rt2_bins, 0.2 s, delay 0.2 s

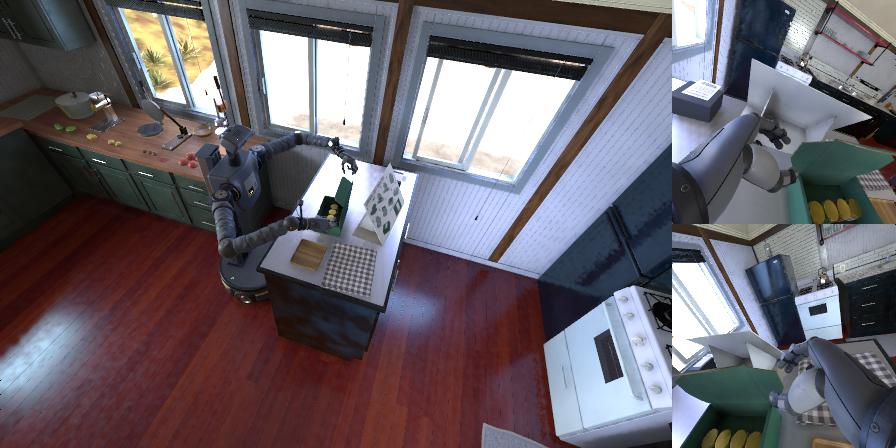R 652 -212 231, 23 82 -52, 97 -19 13, 36, tips 15 21 124, 23 72 125, 7 73 125, -10 40 66, -21 39 59. L 663 228 208, 15 -87 -48, -98 -18 1, 36, tips 15 -21 124, 24 -72 125, 6 -72 125, -10 -40 66, -22 -39 60. Base. Camera 884 -1241 1327, -13 67 -73, 97 23 4

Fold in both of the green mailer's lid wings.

0 129 127 127 128 128 128 158 128 128 128 128 128 128 128 128 128 128 128 128 128 128 128 128 128 128 128 128 128 159 128 128 128 128 128 128 128 128 128 128 128 128 128 128 128 128 128 128
